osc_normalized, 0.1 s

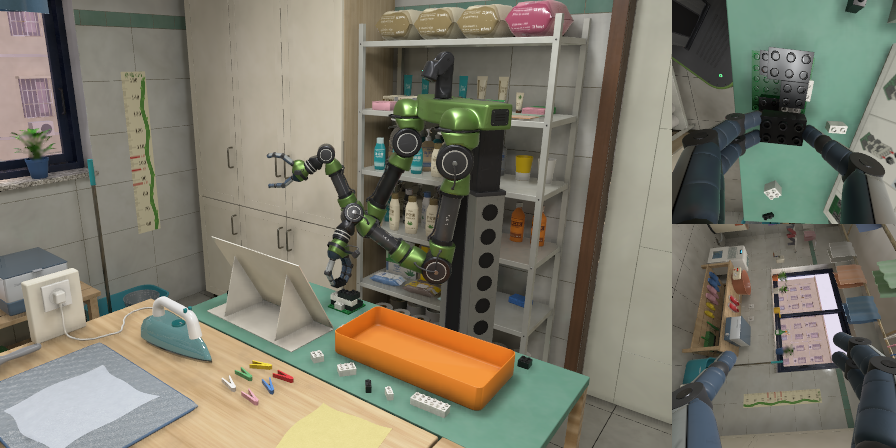R 608 -355 405, 97 -25 0, 0 0 100, 106, tips 0 -63 146, 12 61 147, -12 61 147. L 447 107 95, 1 -1 -100, 81 58 1, 41, tips 0 27 144, 12 -30 146, -12 -31 147. Base. Camera 889 1830 840, -23 -93 -29, -97 25 0

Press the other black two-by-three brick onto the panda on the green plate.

[0.000, 0.000, 0.000, 0.000, 0.000, 0.000, -0.69, 0.000, 0.000, 0.000, 0.000, 0.000, 0.000, 0.000, 0.000, 0.000, 0.004, 0.002, -0.002, -0.005, 0.014, 0.000, 0.58, 0.000, 0.000, 0.000, 0.000, 0.000, 0.000, 0.000, 0.000, 0.000, 0.000, 0.000, 0.000]
